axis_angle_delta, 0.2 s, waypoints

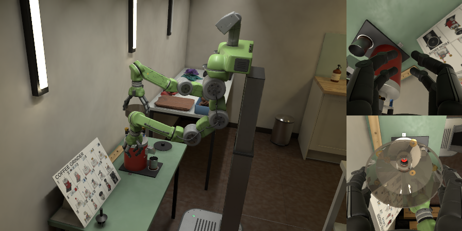R 544 63 1127, 0 0 -100, -100 0 0, 126, tips 19 -72 147, 18 72 147, -18 71 147, -18 -71 146. L 504 223 920, 17 -18 -97, 70 71 0, 23, tips 18 20 146, 18 -20 146, -18 -20 147, -18 20 146. Base. Camera -53 1595 1811, 21 -89 -40, -96 -26 7

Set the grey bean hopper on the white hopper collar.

right position: 0.0 -0.2 -0.3; gripper: 11.3; thumb: 0.0 1.4 0.4; index: 0.0 -2.0 0.5; middle: 0.0 -2.2 0.5; ring: 0.0 2.5 0.5
left position: 0.0 0.0 0.0; gripper: 2.4; thumb: 0.0 0.0 0.0; index: 0.0 0.0 0.0; middle: 0.0 0.0 0.0; ring: 0.0 0.0 0.0
base: 0.0 0.0 0.0
